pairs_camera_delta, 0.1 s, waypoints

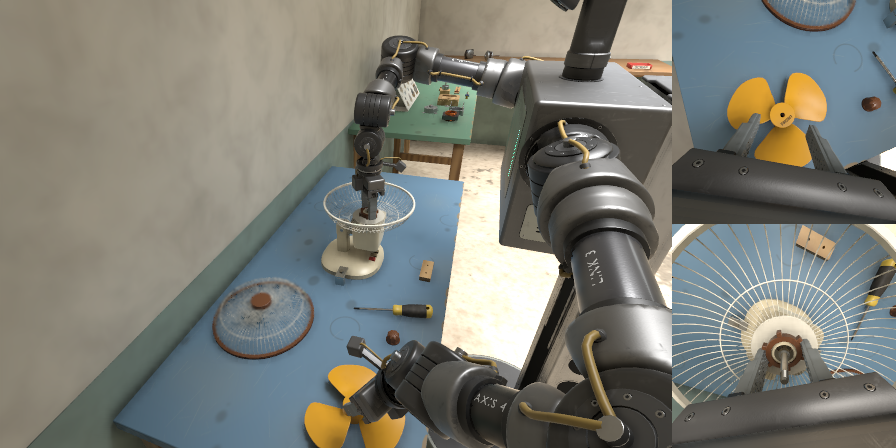R 94 -38 1046, 4 84 54, 27 51 -81, 46. L 53 318 677, -31 51 80, 76 -38 53, 64. Base. Camera 728, -3 -84 -55

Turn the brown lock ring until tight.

R: position x=+0 y=-1 z=+0 rotation rx=+0.4 ry=+9.7 rz=+6.3 grip=-12 | L: position x=+0 y=-1 z=+0 rotation rx=+0.2 ry=+0.7 rz=+0.4 | base forward=+0 left=+0 turn_left=+0.0
